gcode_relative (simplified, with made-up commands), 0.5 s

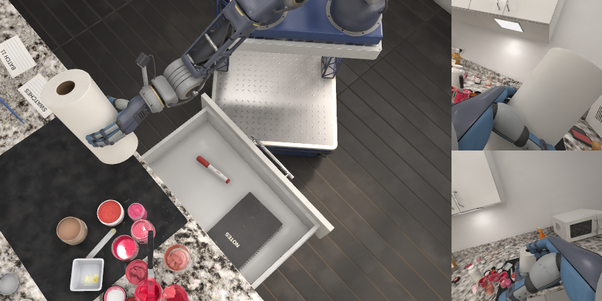R 438 -336 764, 85 26 -45, 30 -95 1, 81, tips 13 -10 103, 18 89 104, 3 90 105, -11 90 102. L 650 -495 488, 3 -97 -26, -98 2 -18, 81, tips 13 14 101, 17 -92 102, 3 -91 104, -10 -91 102. Camera 1027 -194 1340, -36 -1 -93, -7 100 2

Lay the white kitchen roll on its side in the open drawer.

T1 G91 G1 X0.3 Y0.4 Z0.0
T2 G91 G1 X-9.7 Y81.0 Z-31.6 A17.1 B-9.8 C-6.4 S77.4
T2 M100 (ring) 0.0 1.5 0.8
